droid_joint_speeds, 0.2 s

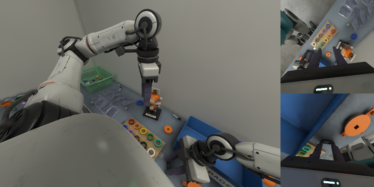R joints 103 0 -125 97 -52 40 116, 303 97 18, -29 29 -91, -71 -70 0, 37. L joints 120 71 -91 124 -67 106 -154, 329 299 260, 0 0 -100, 51 86 0, 50. Torso joints 343. Base. Head 52 38. Camera 123 69 526, 48 63 -61, 79 -61 0

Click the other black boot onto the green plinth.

[0.18, 0.15, 0.20, 0.09, 0.12, 0.30, -0.18, 0.81, 0.00, 0.00, 0.00, 0.00, 0.00, 0.00, 0.00, 0.61, 0.000, 0.000, 0.000, 0.00, 0.00, 0.00]
